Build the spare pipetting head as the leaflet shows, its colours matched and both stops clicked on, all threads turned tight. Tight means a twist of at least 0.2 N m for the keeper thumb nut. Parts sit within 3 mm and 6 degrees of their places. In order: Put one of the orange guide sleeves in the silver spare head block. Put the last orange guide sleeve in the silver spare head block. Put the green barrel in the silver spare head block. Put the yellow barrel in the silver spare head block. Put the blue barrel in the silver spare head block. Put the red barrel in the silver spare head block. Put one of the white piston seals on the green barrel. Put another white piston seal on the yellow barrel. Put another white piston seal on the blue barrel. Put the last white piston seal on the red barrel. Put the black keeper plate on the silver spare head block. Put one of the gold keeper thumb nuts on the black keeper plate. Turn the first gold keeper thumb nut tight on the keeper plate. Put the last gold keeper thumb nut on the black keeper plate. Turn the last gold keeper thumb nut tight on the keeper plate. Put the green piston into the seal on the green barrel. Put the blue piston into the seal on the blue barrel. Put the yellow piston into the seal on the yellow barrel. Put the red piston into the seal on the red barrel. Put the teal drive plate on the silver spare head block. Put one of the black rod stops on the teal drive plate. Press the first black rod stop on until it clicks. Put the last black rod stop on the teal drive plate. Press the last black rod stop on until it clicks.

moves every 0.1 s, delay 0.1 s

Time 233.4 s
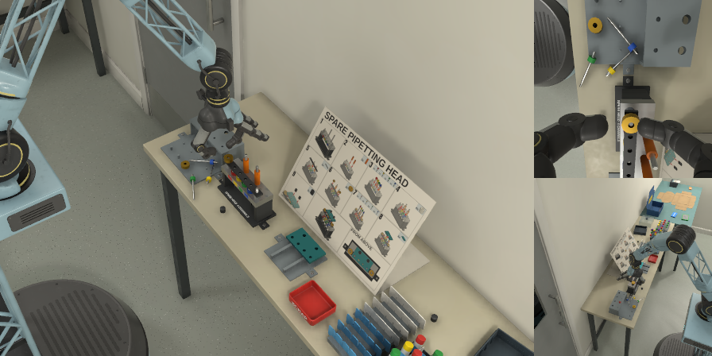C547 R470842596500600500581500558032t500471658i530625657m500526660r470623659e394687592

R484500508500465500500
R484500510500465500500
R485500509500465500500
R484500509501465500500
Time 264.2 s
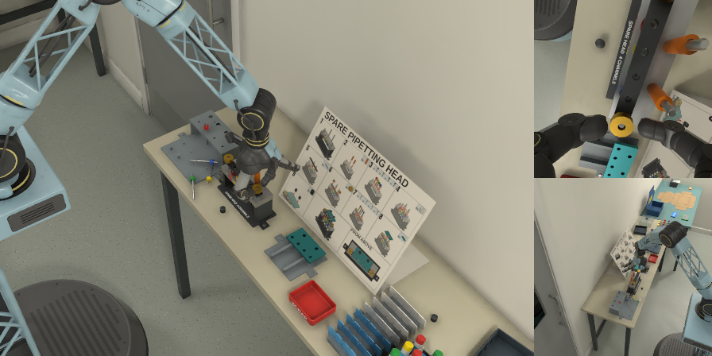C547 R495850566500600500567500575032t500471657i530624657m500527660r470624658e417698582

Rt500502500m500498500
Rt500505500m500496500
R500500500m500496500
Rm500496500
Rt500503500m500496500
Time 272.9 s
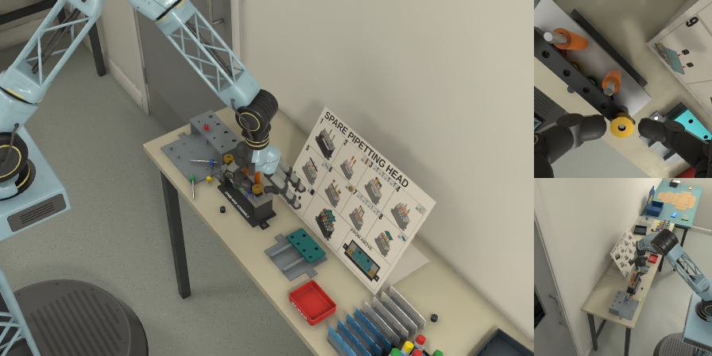C547 R495850565500600500597500476035t500469658i530614666m500527660r470614666e415704597

R496477502500497500500t500502500i500506495r500505496
R491473505500491500500r500505496e481484498
R488477508500482501500r500503497
R488485508500473501500r500505496
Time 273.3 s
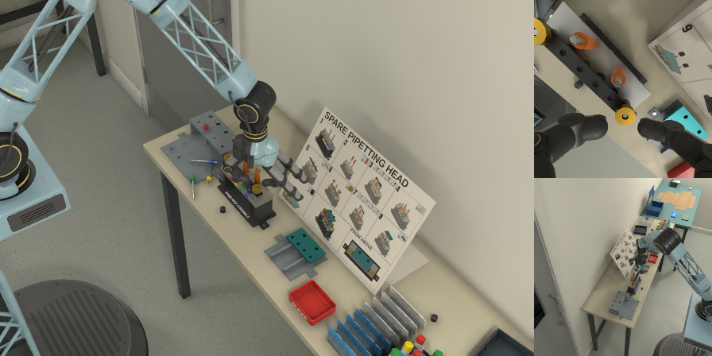C547 R494843566500600500598500481032t500471658i530624657m500526660r470620661e410699596

R490492507501468501500
R490495507501466501500
R488496508500465501500
R487497510500465501500
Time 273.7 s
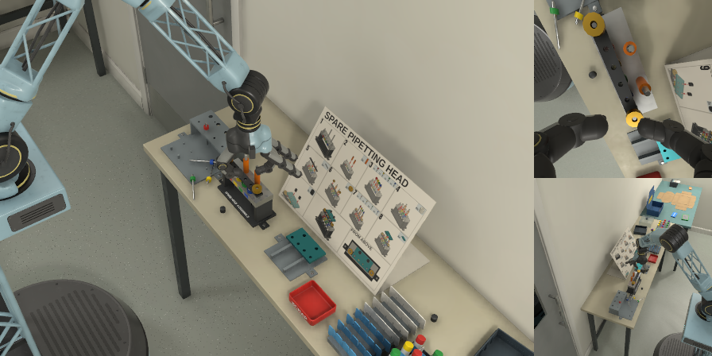C547 R489838569499600501598501522032t500471658i530625657m500526660r470624657e406693591

R486499510501466501500e493491489
R486499509501466501500
R485500510501466500500
R485500510500466500500
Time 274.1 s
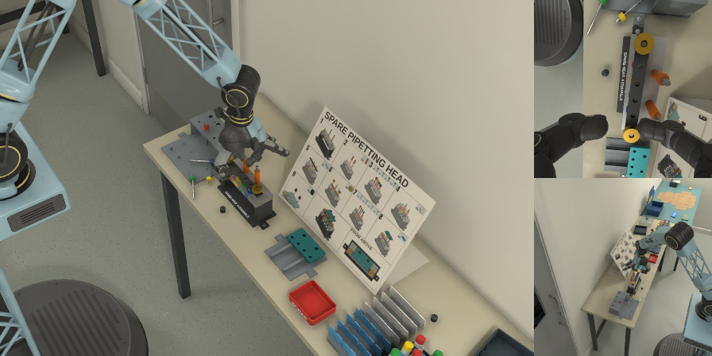C547 R484838573497600501576502565032t500471658i530625657m500526660r470624657e402689586

R485500510500466501500
R486500511500465501500
R485500511501465501500
R485500510501466501500e493493492
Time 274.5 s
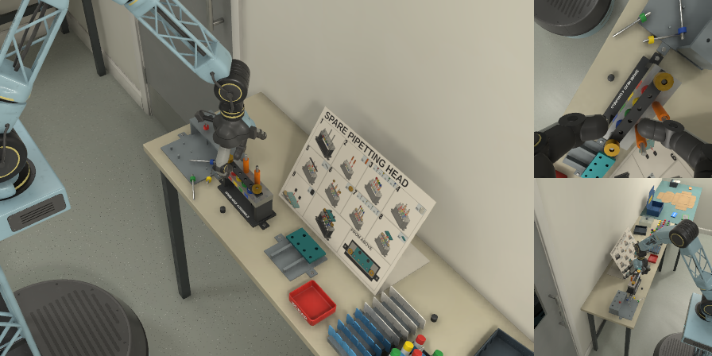C547 R478837578497600499536502593032t500471658i530625657m500526660r470625657e400686581

R486499510501466500500
R485500511500466501500
R485500510500466501500
R485500511500466501500
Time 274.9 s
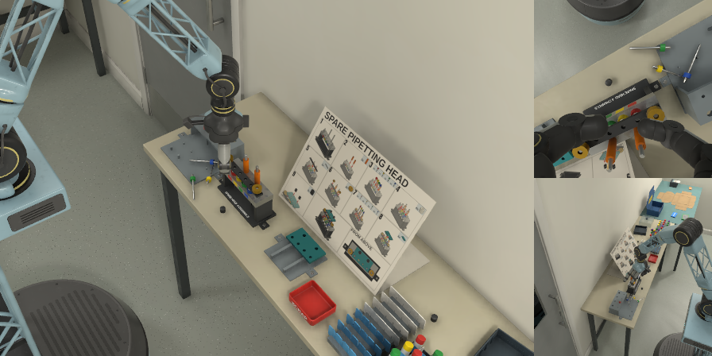C547 R472838582497600499489501599032t500471658i530625657m500526660r470625657e397683577

R485500510500466500500
R485500510499466500500
R486500510499466500500
R486502510499466501500e496497498
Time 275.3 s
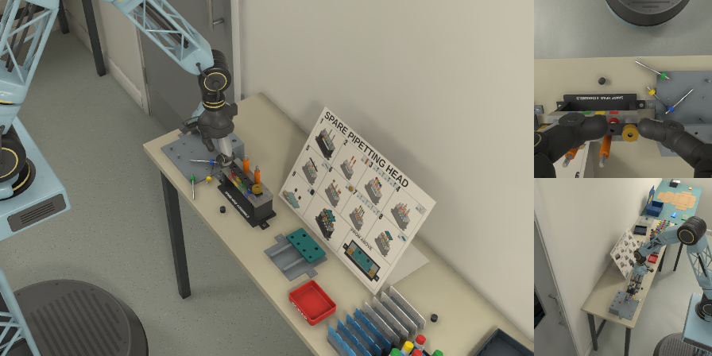C547 R467837586497600497444501583032t500471658i530625657m500526660r470625657e394681574

R487503509500466501500e496498497
R488503509500466501500
R488503508499465501500
R488503508499465500500
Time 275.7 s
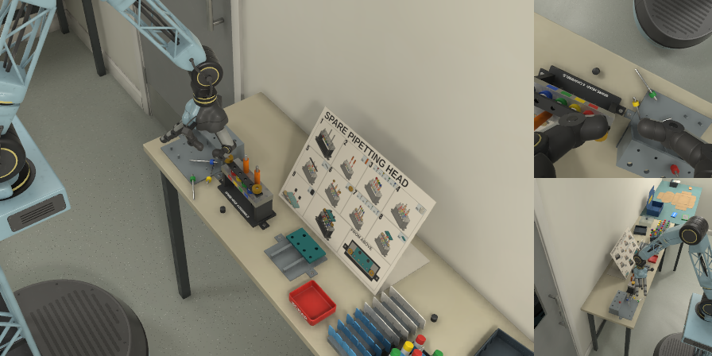C547 R461839590498600495412501547032t500471658i530625657m500526660r470625657e393680573

R489505508500466500500
R489506507500466500500
R490507507499466501500
R491507507499466501500
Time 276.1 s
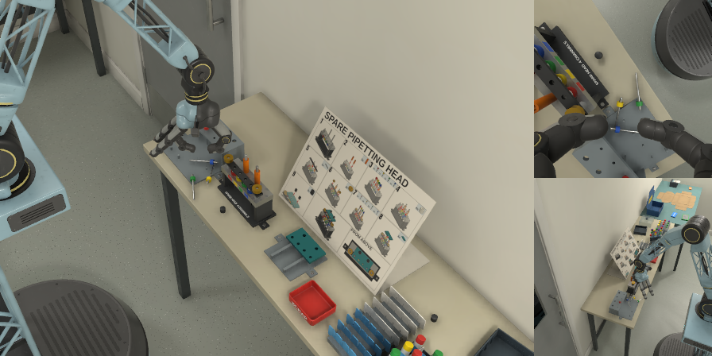C547 R457840593501600494400501500032t500471658i530625657m500526660r470625657e392679571

R490509507500468501500
R488513507500471500500e509502492
R486523509500478500500e519508494
R485538511500489500500e532517501
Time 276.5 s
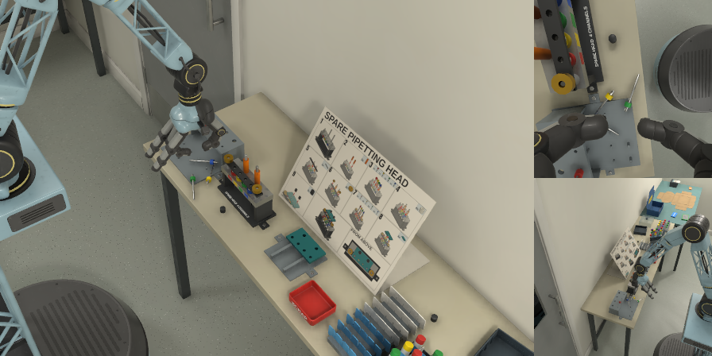C547 R453844596503600494410500456032t500471658i530625657m500526660r470625657e394680568

R487549509e540525508
R492553506e539529518
R496546502
R499534501
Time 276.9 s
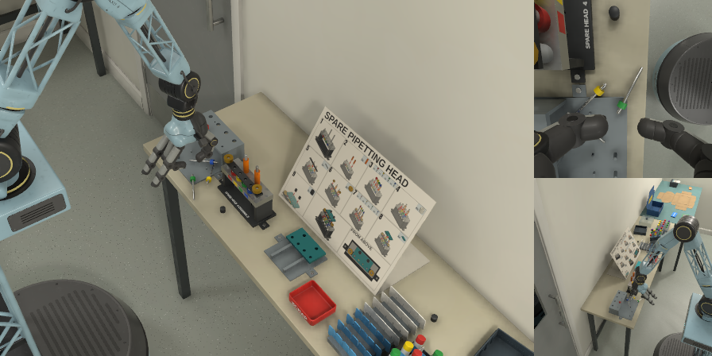C547 R448862599503600494415499448032t500471658i530625657m500526660r470625657e408688571

R500519500
hold
hold
R500500500
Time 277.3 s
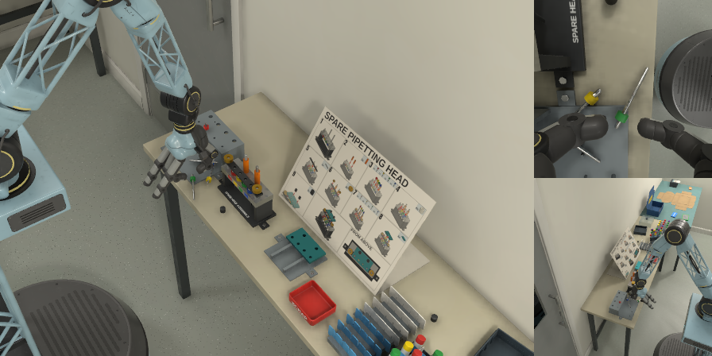C547 R448871600503600494415500448032t500471658i530625657m500526660r470625657e414694577

hold
R500501500t500501500m500499500
R500504500t500504500m500496500
R500509500t500504499i500499501m500494498r500498502
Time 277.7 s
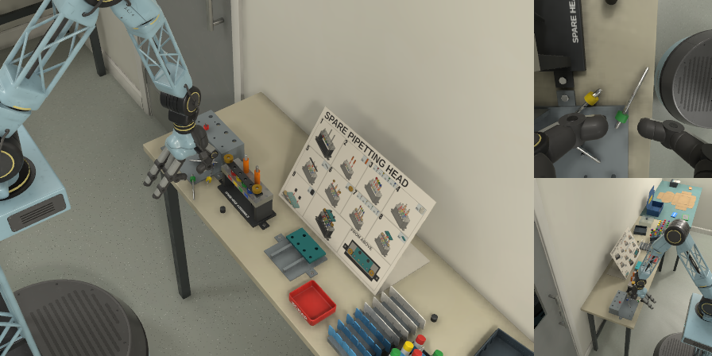C547 R448871600504600494415500448032t500471658i530625657m500526660r470625657e414694577

R501511501t500501500i500500499m500500501r500500499
R501510501m500500501
R500509500t500504498i500499501m500492497r500498501
R500508500t500500501i500503497m500499500r500503497
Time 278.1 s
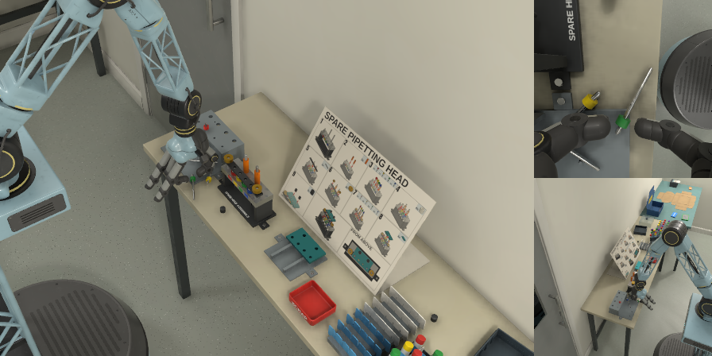C547 R448875600504600494415500448026t500474658i530622660m500524660r470622659e417697579

Rt500501500m500498500
R500501500t500500501i500504496m500503502
Ri500505496r500503497
Rr500503497
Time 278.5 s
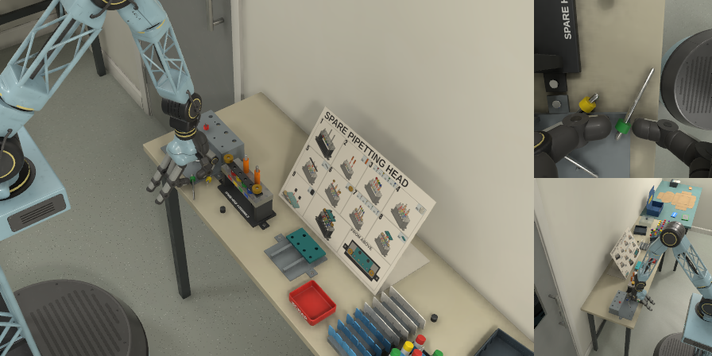C547 R448877600504600494415500448022t500475658i530621660m500521659r470620661e418698581

Ri500504496
Rt500504500i500501499m500497500r500506495
Rt500505500m500495500
Rt500505500
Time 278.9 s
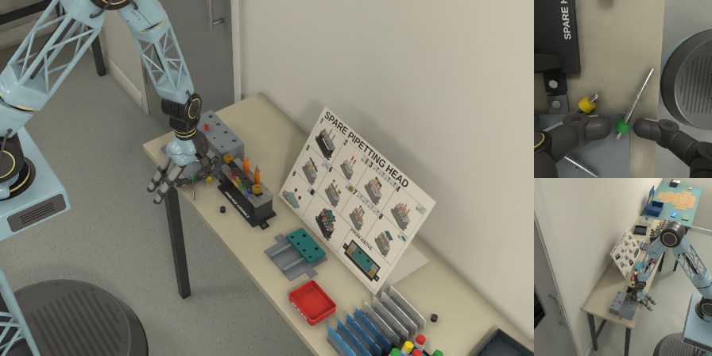C547 R448877600504600494415500448022t500476658i530625656m500521660r470619662e418698581

Rt500504500m500495500
Rt500499500i500499501m500499500
Rt500500499i500496503m500496498r500499501
Rt500502498i500493506m500493496r500494505
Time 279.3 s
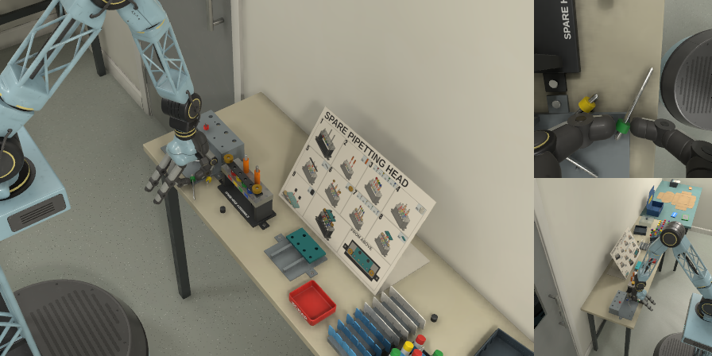C547 R448877600504600494415500448015t500480658i530625657m500518661r470624657e418698581

Rt500503498i500493506m500493496r500490508
Rt500505498i500492506m500493497
Ri500492506r500492506
Ri500492506r500492505
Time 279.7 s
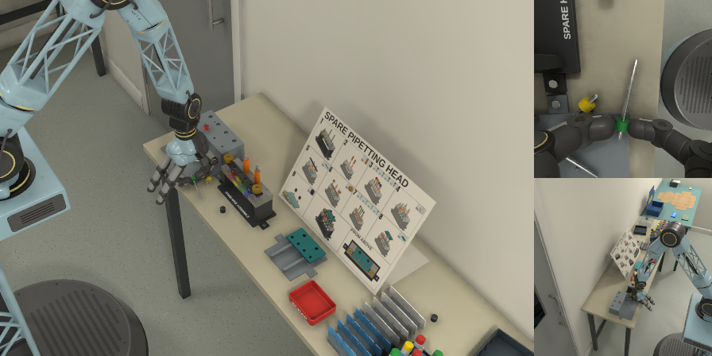C547 R448877600504600494415500448012t500480657i530618663m500515658r470616664e418698581

Rt500504498i500492505r500492505
Rt500504498i500492505m500494498r500492505
Rt500506498i500492505m500491497r500492505
R500496500t500511495i500494503m500483491r500493504
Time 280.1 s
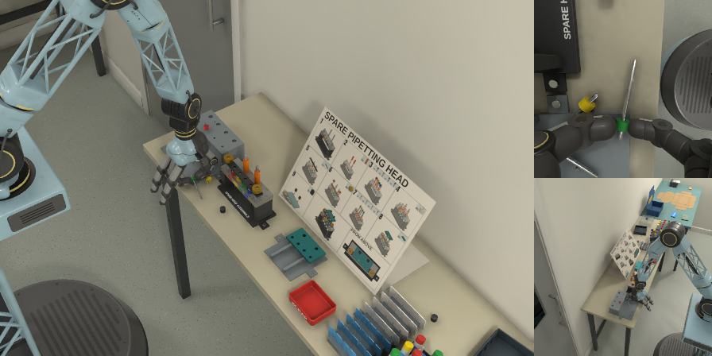C547 R448877600504600494415500448011t500481657i530607670m500515659r470608670e418698581

R500492500t500516492i500495503m500476485r500495503
R500487500i500496502r500496502
R500482500t500516491i500495502m500475484r500496502
R500474500
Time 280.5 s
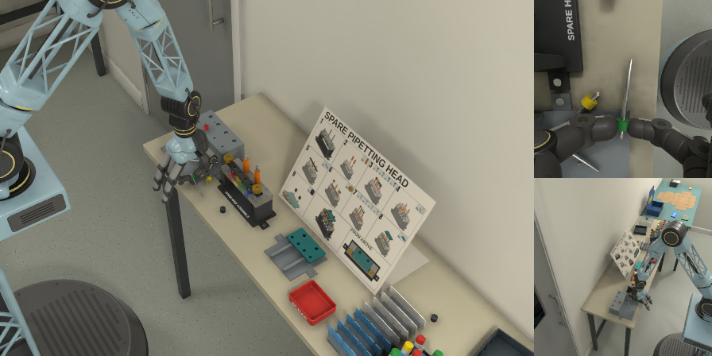C547 R448874600504600494415500448008t500482657i530601674m500514659r470601674e416696579

R500467500i500496502r500496501
R500463499i500497501r500497501
R500463501
R501464511
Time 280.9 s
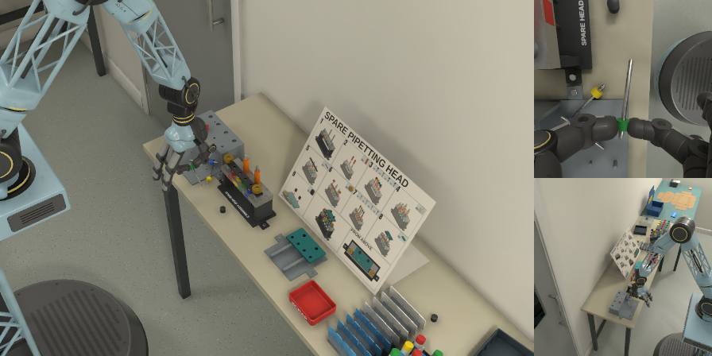C547 R448862600504600494415500448008t500483657i530596676m500514659r470596676e409689571

R503468523500499501500e482488496
R505479539500498501500e493497510
R506492550500498500500e504507521
R507499556500498500500e510513526
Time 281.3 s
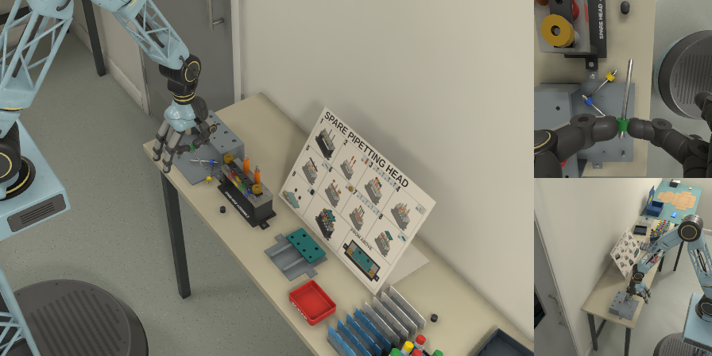C547 R449850608503600494415500447008t500483657i530594676m500514659r470595676e402684569

R507501557500498500500
R507500557500498500500
R506502555500498500500
R505507551501498499500
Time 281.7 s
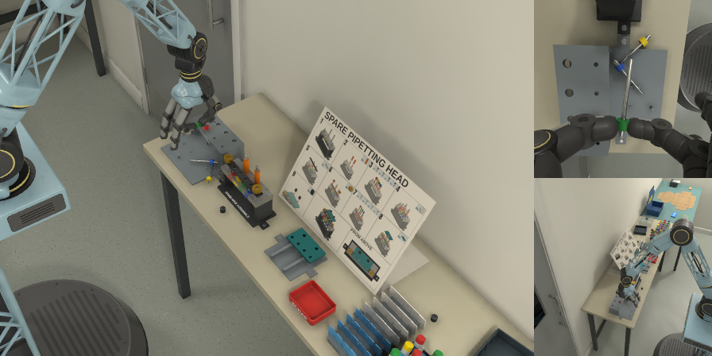C547 R453850630503600493417499445008t500483657i530594676m500514659r470595676e406689579

R505513544501498499500
R503518528
R502519513
R500512502
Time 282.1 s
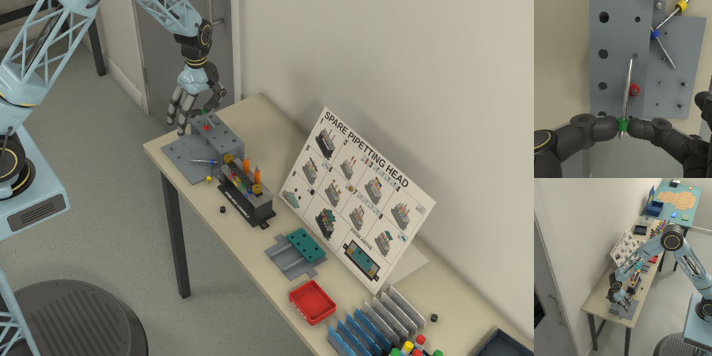C547 R455854648504600493418499443008t500483657i530594676m500514659r470595676e411697590

R500504500
hold
hold
hold
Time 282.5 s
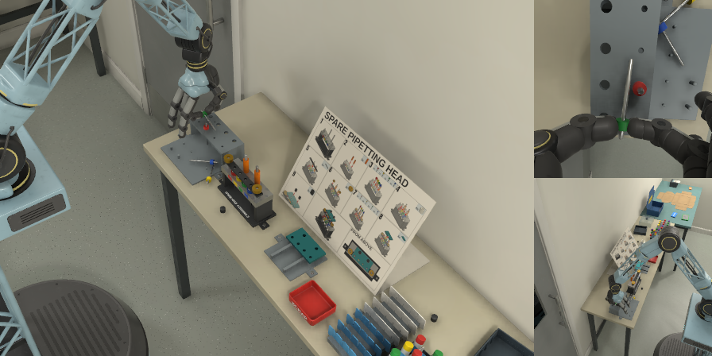C547 R455857649504600494418500443008t500483657i530594676m500514659r470595676e413699591

R500505499
R500509500
R500512500
R500509501
R500505500
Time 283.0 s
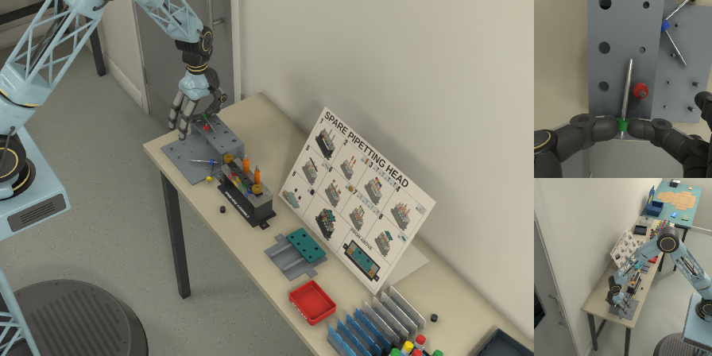C547 R455860649504600494418500443008t500483657i530594676m500514659r470595676e414700593

hold
hold
hold
Rt500508496m500486493
Rt500499500m500499500
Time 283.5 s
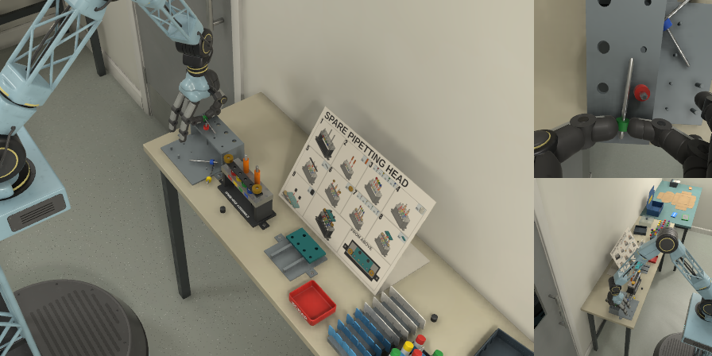C547 R455862649504600494418500443008t500483657i530594676m500514659r470595676e414701593

Rm500499500
Rm500500499
Rt500500499m500500499
Rt500499499i500502499m500501499r500502499
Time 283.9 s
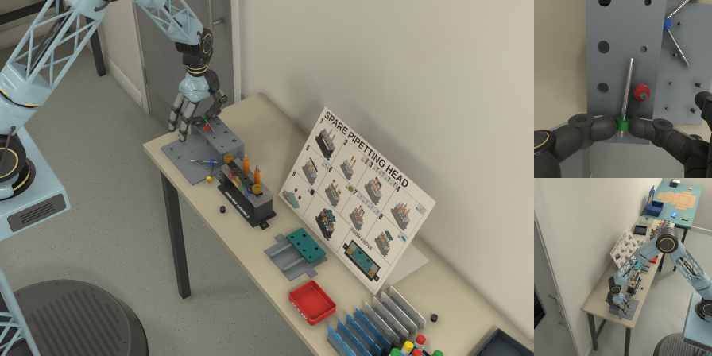C547 R455862649504600494418500443012t500481657i530594676m500516660r470595676e414701593

Rt500495500i500504498m500505499r500504498
Rt500493501i500516491m500507500r500515492
Ri500520489m500506500r500520488
Rt500498501i500517490m500503501r500519488
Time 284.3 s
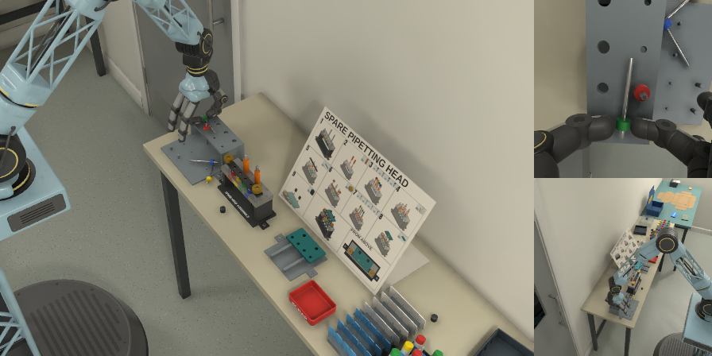C547 R455862649504600494418500443019t500477657i530599674m500520659r470600674e414701593

R500497500500503500500i500512492r500514490
R500492500501508500500i500511492m500499500r500510492
R501486500502515501500i500509493m500499500
R501480499503523501500r500504497
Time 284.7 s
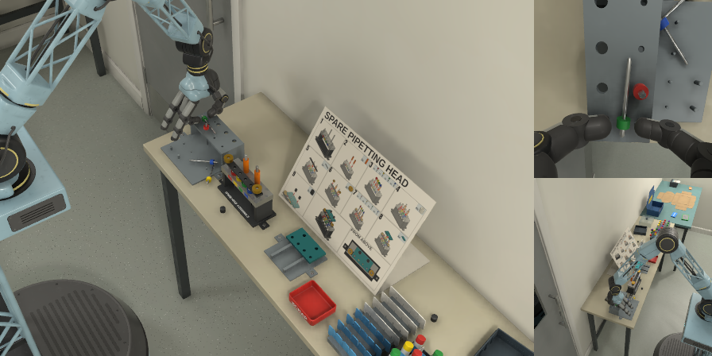C547 R455860649504600494415500447024t500475658i530619662m500523660r470620660e414700593

R501481499503530501500
R500486499503533501500i500501499
R500492499504533500500e486492504
R501495499504533499500e485492506
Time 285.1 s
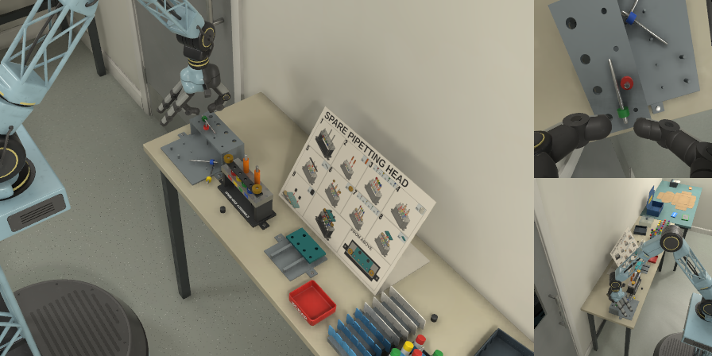C547 R455853649501600498402501482024t500475658i530624657m500522660r470625657e410696591

R500496499504534498500
R500497500504534499500
R501498499504533499500
R501498499504533499500
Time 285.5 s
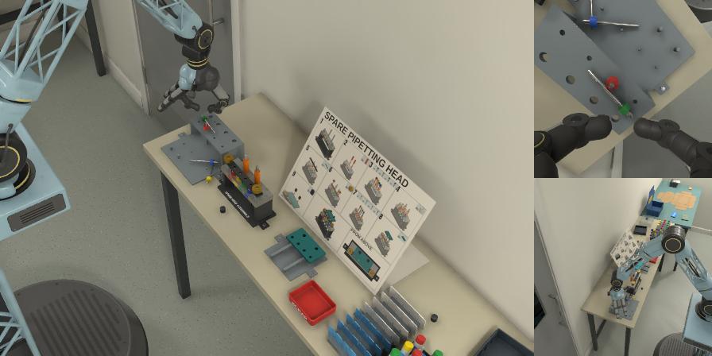C547 R455852649503600502404502529024t500475658i530624657m500522660r470625657e404693593

R500498500504533499500
R499499500503533499500
R499499499503533498500
R499500499502534497500
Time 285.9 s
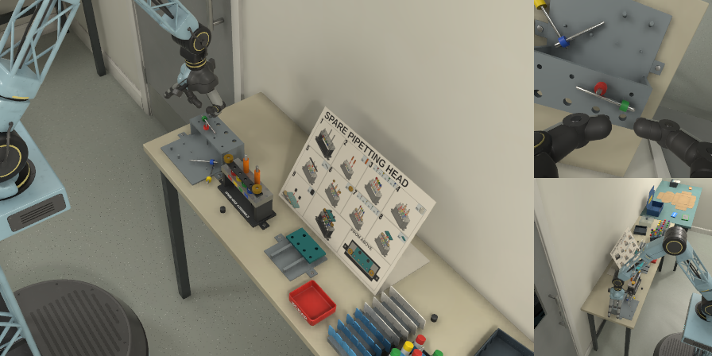C547 R456851648506600505428501569024t500475658i530624657m500522660r470624657e399691596

R500500500502534497500
R500500501501533497500e473502526
R499500501500533496500
R498500501499533496500
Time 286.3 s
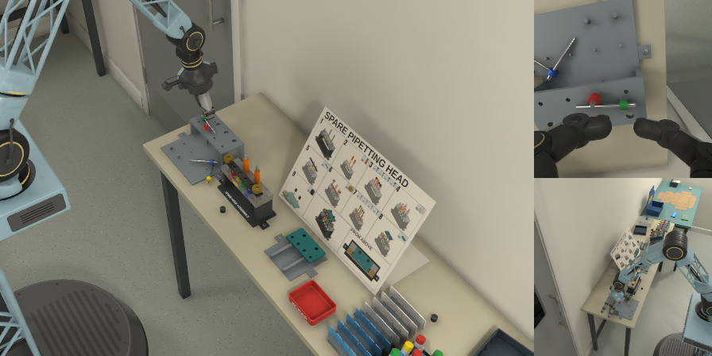C547 R456851648512599504467501594024t500475658i530624657m500522660r470624657e390691604

R499501501499534496500
R501502500499534496500
R500502501500534495500
R499502501499533495500
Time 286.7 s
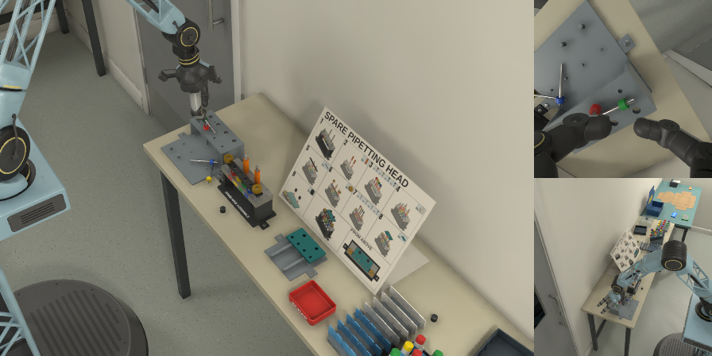C547 R456852648517598496514502599024t500475658i530624657m500522660r470624657e379694616

R500502501499533496500
R500503500499533496500
R501505501499533496500
R500508500498532497500
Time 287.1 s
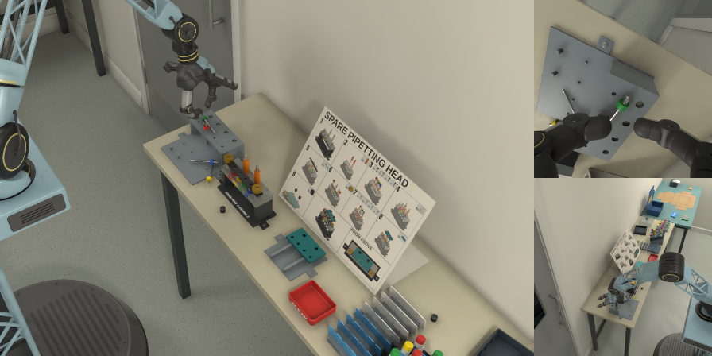C547 R456852648519597486558500582024t500475658i530624657m500522660r470624657e371700627

R501510501498527498500e489525528
R501509500498519499500
R500506500499511499500
hold
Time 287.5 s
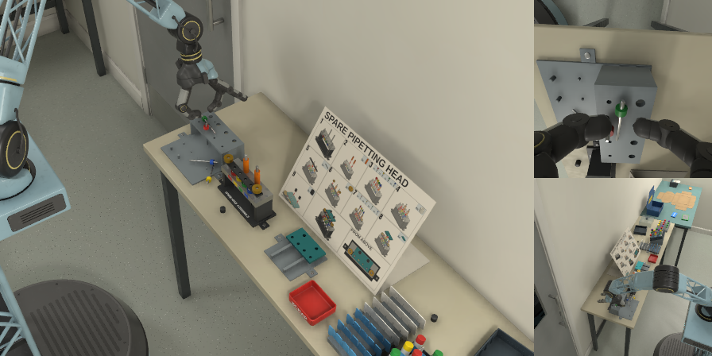C547 R456856649515596477584500555024t500475658i530624657m500522660r470624657e366709638

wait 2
R500499500500500500500
R500500500
R500505499
R500511498
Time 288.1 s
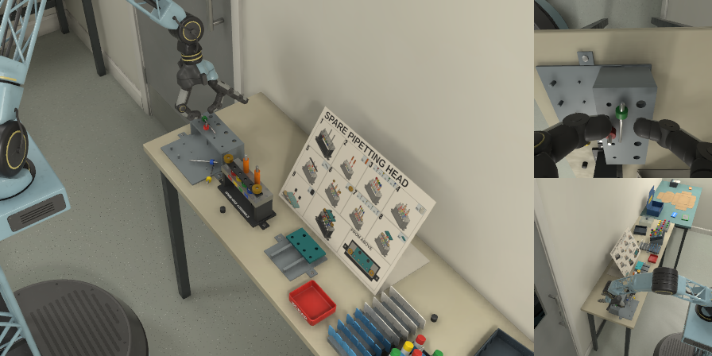C547 R456856648514596476586500551024t500475658i530624657m500522660r470624657e366710639

R500513498
R500511499
R500507499
hold
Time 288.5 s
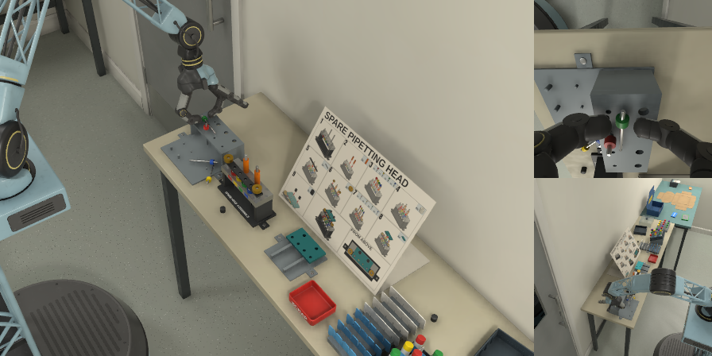C547 R456860648514596476586500551024t500475658i530624657m500522660r470624657e367712640

hold
hold
Rt500502500m500498500
Rt500505500m500495500
hold
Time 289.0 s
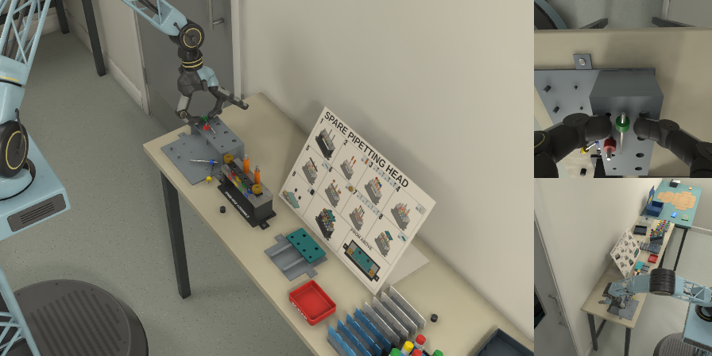C547 R456861648514596476586500551022t500476658i530624657m500521660r470624657e368713640

Rt500504500m500495500
Rt500499500m500495500
Rm500495500
Rm500495500
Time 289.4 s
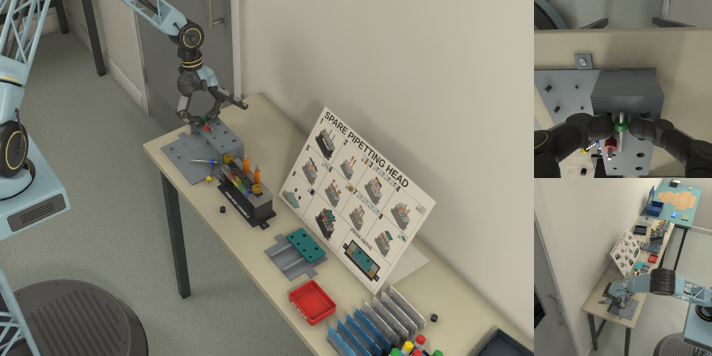C547 R456861648514596476586500551014t500478658i530624657m500515660r470624657e368712640

R500500500m500498500
Rt500503499i500499501m500498499
Rt500505498i500494505m500496497r500497503
Rt500506497i500493506m500494496r500492507
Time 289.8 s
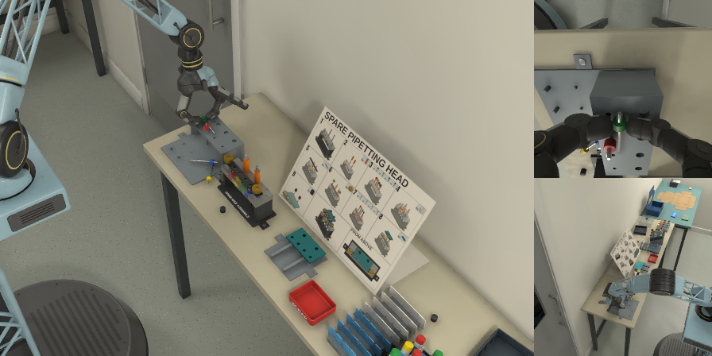C547 R456861648514596476586500551012t500477658i530624657m500513660r470624657e368713640

Ri500492506r500491508
Rt500506498i500492506m500493497r500491507
Ri500492506r500491507
Ri500492505m500494498r500493505
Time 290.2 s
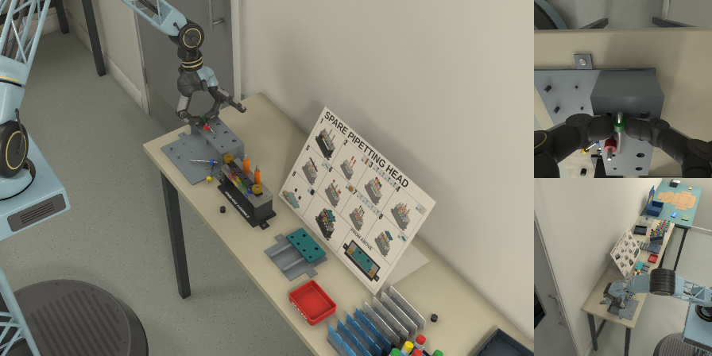C547 R456861648514596476586500551010t500478658i530615665m500512659r470615666e368713640

Ri500492505r500493505
R501498500t500510495i500492505m500488493r500499501
R501494500t500516491i500492505m500480487
R501489500t500518490i500492504m500477484
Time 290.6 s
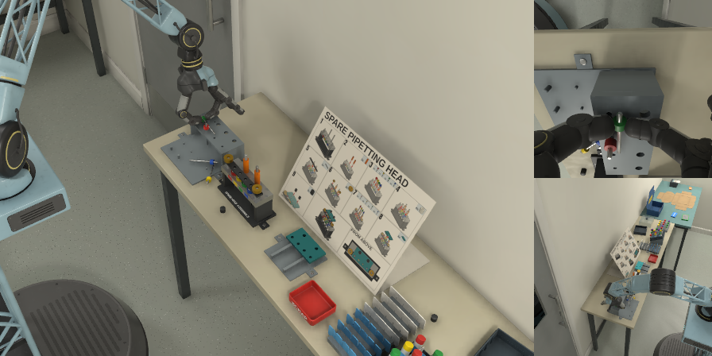C547 R456861648515596476586500551009t500480658i530605671m500511659r470609670e368712640

R500483500t500517490m500475483r500499500
R500476500i500496502
R500467500t500516491i500496502
R500462499m500474483r500503498
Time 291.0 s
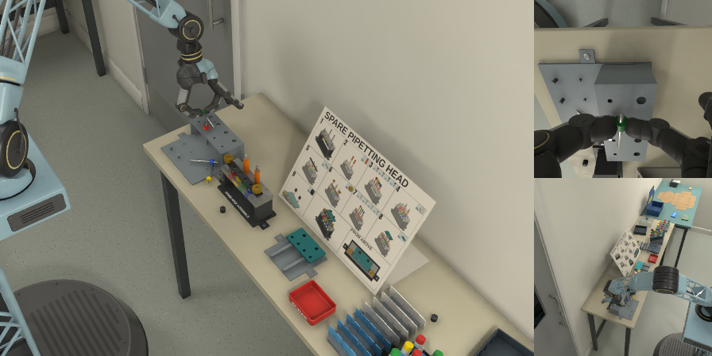C547 R456853648515596477586499551007t500481657i530598675m500512659r470604673e366709638

R500460500
R502459497
R505456491500501501500e491480481
R507462485504503502500
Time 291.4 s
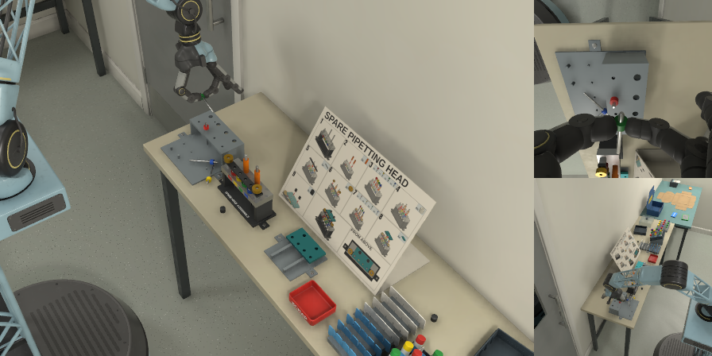C547 R456837647515596477586499551007t500482657i530595676m500512660r470605672e362700631

R509477481510506504500
R512491477514509505500
R514497474516510506500
R513498473517510506500
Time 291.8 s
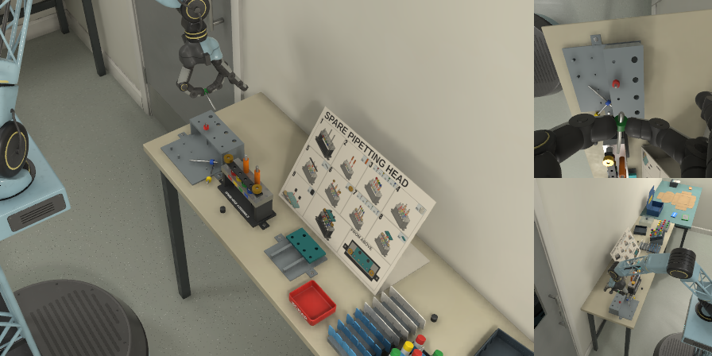C547 R460829639508599490590497543007t500482657i530595676m500512660r470605672e365691619

R514499471517510506500e528486465
R515499470517510506500e527490468
R514500472516509506500
R513500471516509506500
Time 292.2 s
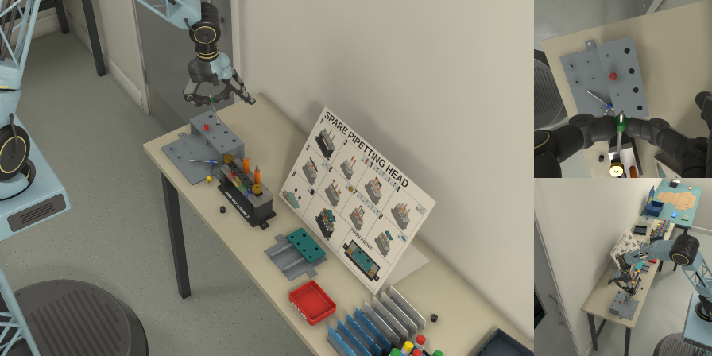C547 R465828629501599512595496529007t500482657i530595676m500512660r470605672e376686605

R514500471516509506500
R514500470516510506500
R514501470517510506500
R514501469517510505500
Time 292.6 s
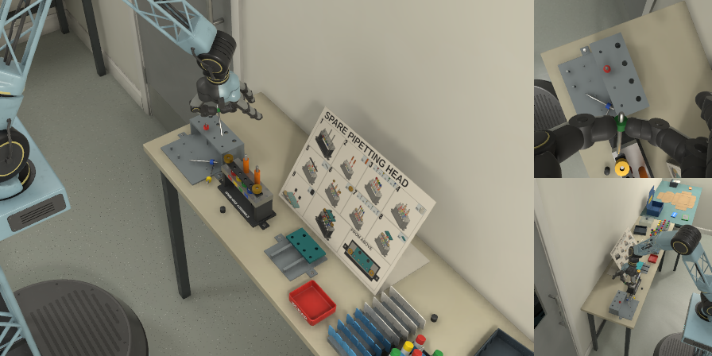C547 R470828618497594533599498516007t500482657i530595676m500512660r470605672e387683592

R514501469518510502500e527503473
R514501470518510500500
R513502470518510498500
R513502469518510498500
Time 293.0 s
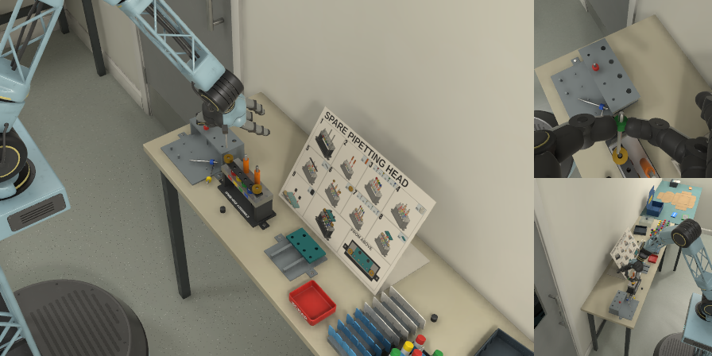C547 R475828607501583555600498502007t500482657i530595676m500512660r470605672e397684581

R513502468518510498500
R513501470518510498500
R513502470518510498500
R512502471519510498500
